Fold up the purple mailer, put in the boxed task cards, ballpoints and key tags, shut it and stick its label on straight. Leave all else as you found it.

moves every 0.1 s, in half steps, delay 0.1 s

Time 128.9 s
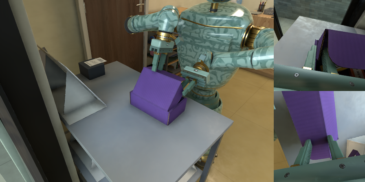C534 R524593429483597480436474427038e496560498 L548604401435537433430506571016e629557390

L501498504
L512492514500504498500
L528484526499504496497
L534480521507500493500
L527482506517496489500e523468502
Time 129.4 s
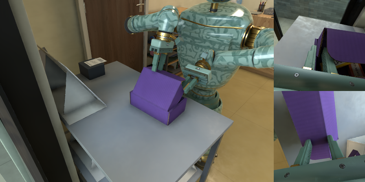C534 R524593429483597480436474427038e496560498 L551602404435537434431507572013e630557390

L521484495520492487500e527460502
L518484489522492484496
L518482485524492484500
L516482483526494484510
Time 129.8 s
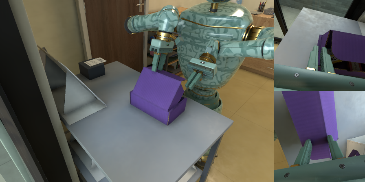C534 R524593429483597480436474427038e496560498 L556599404442553438428503570008e637549390

R502502500500502500500 L506476463534500484500
R504506499 L494466436544506485510
R508508499 L488462423548510486500
R508510499500502500500 L482464424548510486527
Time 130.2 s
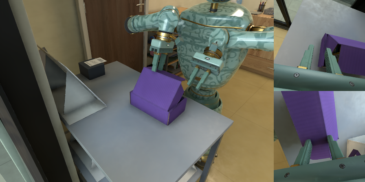C534 R525593429483596480436474428038e497560498 L557593396450574455428494569028e649547389

R504508499 L468484436546510483500
L452508453545508475530
L442530467540506471500
L437540476536506472500
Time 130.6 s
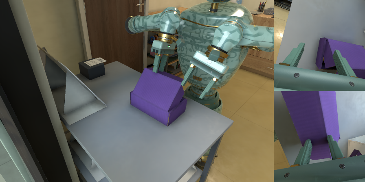C534 R526594429482596481435473429038e497560497 L550590382461591489430478568084e643548389

L435546488532506475515
L430552503525504480500
L429558524516502485500
L430560544
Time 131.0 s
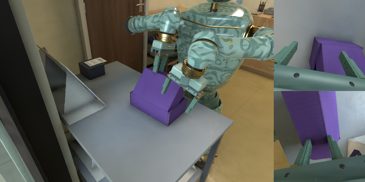C534 R526594428482596481435474429038e497560497 L535599379478596515429474565100e614553396

L434562553
L440566554
L455568546
L473566535
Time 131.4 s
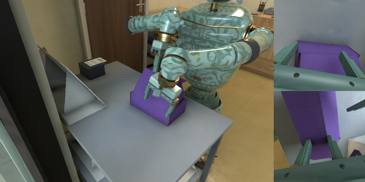C534 R526594428482596481435473429038e497560497 L520613389481597518428474565100e598562406

L489550520
L495522509
hold
hold
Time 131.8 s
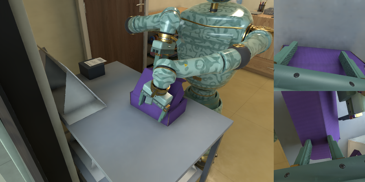C534 R526594428482596481435474429038e497560497 L516623394481597517428474565100e595567408

L502500500
hold
hold
R500506500 L503500504500502500500
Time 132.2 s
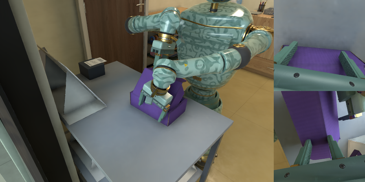C534 R526594428482596481435474429038e497560497 L517623394481597517428474565100e595567408

R500508500 L507500505
R500512498500502500500 L509498505e513490490
R498514498 L507498505500502500500e511490492
R500522502 L505498505
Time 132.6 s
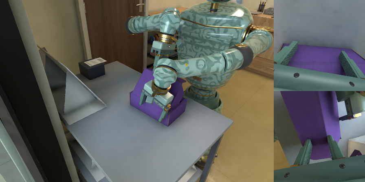C534 R526595428482596481435473429038e497561497 L518623395481597517429475565100e597566406

R500534502
R495542497498502502500 L503500506
R488548490495502505500
R478550479495502505500
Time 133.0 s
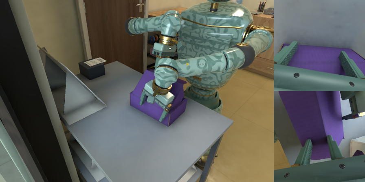C534 R527598430481596478435471430035e496564498 L518623394480597516428475564100e597566406

R471550472495502507503
R497502496500500500500 L498502500500502500500
R507494503500498498496
hold
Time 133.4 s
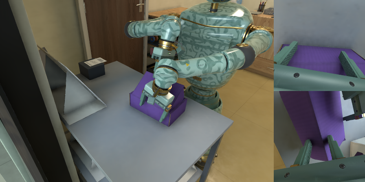C534 R527601429480595477435470430038e496565498 L518624393480597515427475563100e598566406

R502500502
L500502500
hold
R500500500 L501500504502500500500
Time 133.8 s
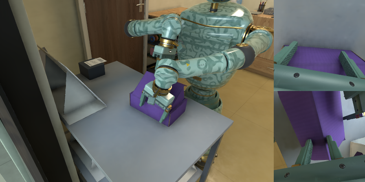C534 R527600429480595477436470430035e496565498 L518623393480597515427475564100e597566406

R500500500500500500503 L499498508
L497498509
L497498509
L497500509502500500500
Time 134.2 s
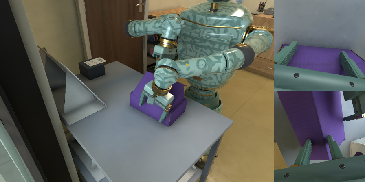C534 R527600429480595477436470430038e496565498 L517623394480597516427474563100e597566406

L497500509
L498500511
R500500500500500500497 L498498511
R498504498498500502500
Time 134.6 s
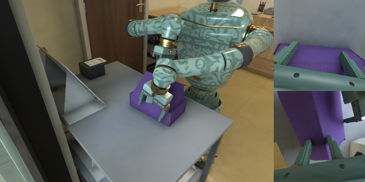C534 R527600429480595477436470430038e496565498 L517623396480597517427474563100e597566407

R495508497498498502500
R495508497500498502500
R493508495500498502500 L500500502502502498500
R493508493
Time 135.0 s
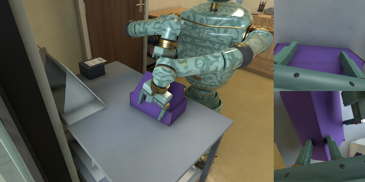C534 R527601429480595477437469429035e496566498 L516623396480597517427474563100e596566407

R491508493500500500500
R491508493 L502500502
R493506493
R492506491
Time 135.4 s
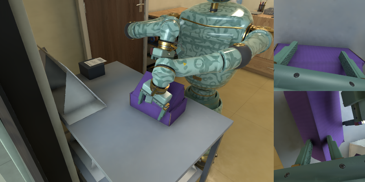C534 R526602427480595477437470428035e496567498 L516623396481597517427474563100e596566408

R491506491
R491504491
R491502491
R491502491
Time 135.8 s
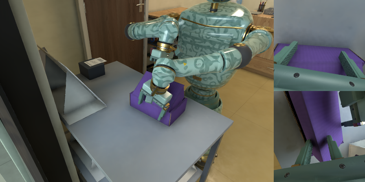C534 R524603426481595477437470428035e497568497 L516623396481597517427474563100e596566407

R491502491
L500500502500502500500
hold
hold
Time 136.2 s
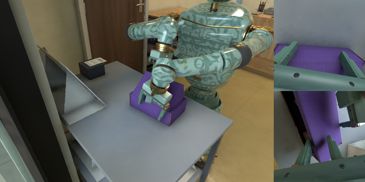C534 R523603425480595477437470428035e497569497 L516623396481597517427474563100e596566408

L503500504
R498504500499500504500
R498508502495500507500
R500510502491498508500
R501510504491498508500
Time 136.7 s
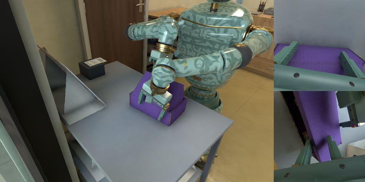C534 R523604425478594475438466429035e496570498 L516623396481597517427474563100e596566407

R501508504493500507497
R501508504493500507509
R503510504493500507500
R503510504493500505500
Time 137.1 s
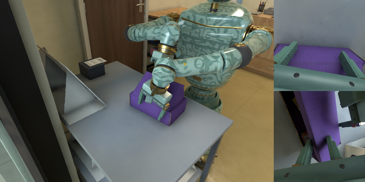C534 R524606426473591469441459430035e495572499 L516623396481597517427474563100e596566407

R503510504493500505500
R503510506493500507500
R503510506493500507500
R503508506493500505500
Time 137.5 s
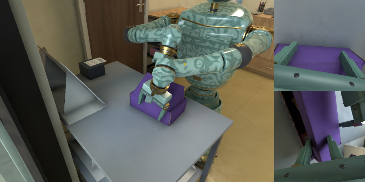C534 R524608427469588464443452433035e495574500 L516623396481597517427474563100e596566407

R503508506495500505500
R505508505495500505500e500516502
R505508505495500505500
hold
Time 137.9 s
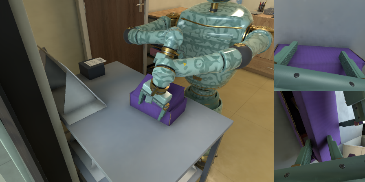C534 R525609427466585460445448435036e495576501 L516623396481597517427474563100e596566407

hold
hold
R505504507512500488507
R508506511525500478500
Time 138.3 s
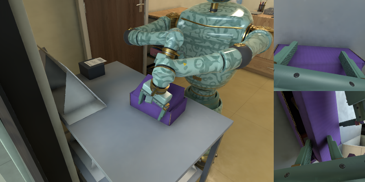C534 R525610428465584459445446436036e495576501 L516623396481597517427474564100e596566407

R508504509530500475500
R508500509529500477500
R510500513525500478503
R512500514520500483517
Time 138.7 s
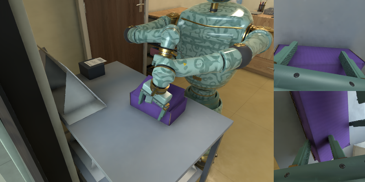C534 R527610430482596480438473427046e496572499 L516623396481597517427474564100e596566407

R515504516513500490500
R514508514504500497516
R510512511498500502500
R503512506494500503500
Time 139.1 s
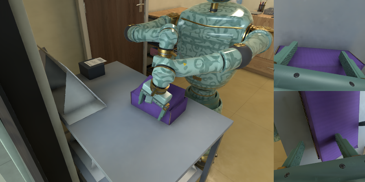C534 R530612433488598486436482425076e496571499 L516623396481597517427474564100e596566407

R503510504496500503500
hold
hold
hold
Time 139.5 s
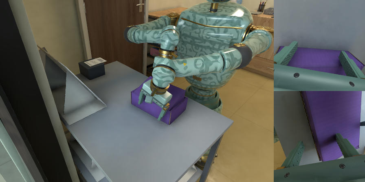C534 R530613433486598484437479426076e495572499 L516623396481597517427474564100e596566407

R500506502
R500510502
R500512502
R500514502
R500514502
